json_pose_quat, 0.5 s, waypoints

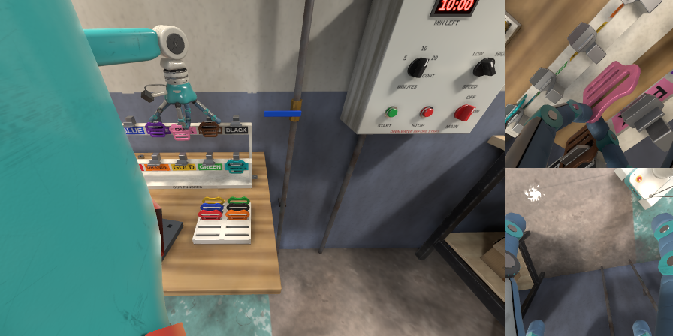R 537 -218 520, 0 0 -100, 0 100 0, 126, tips 0 -73 123, 72 0 123, 0 72 123, -72 0 123. L 280 643 230, 2 6 -100, -83 56 2, 126, tips 0 101 103, 6 0 122, 0 -98 106, -7 0 122. Base. Head 55 35. Camera 126 72 456, 47 67 -57, 82 -57 0
{"right": {"position": [0.537, -0.218, 0.520], "rotation": [0.000, 0.000, -1.000, 0.001], "gripper": 0.126, "thumb": [0.000, -0.073, 0.123], "index": [0.072, 0.000, 0.123], "middle": [0.000, 0.072, 0.123], "ring": [-0.072, 0.000, 0.123]}, "left": {"position": [0.280, 0.643, 0.230], "rotation": [0.021, -0.466, 0.884, 0.022], "gripper": 0.126, "thumb": [0.000, 0.101, 0.103], "index": [0.006, 0.000, 0.122], "middle": [0.000, -0.098, 0.106], "ring": [-0.007, 0.000, 0.122]}, "base": [0.000, 0.000, 0.000], "head": [0.958, 0.609]}

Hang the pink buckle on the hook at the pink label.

{"right": {"rotation": [0.000, 0.000, -1.000, 0.000]}, "left": {"position": [0.281, 0.659, 0.228], "rotation": [0.022, -0.466, 0.884, 0.025], "index": [-0.012, 0.000, 0.110], "middle": [0.000, -0.100, 0.105], "ring": [0.010, 0.000, 0.111]}, "head": [0.955, 0.611]}
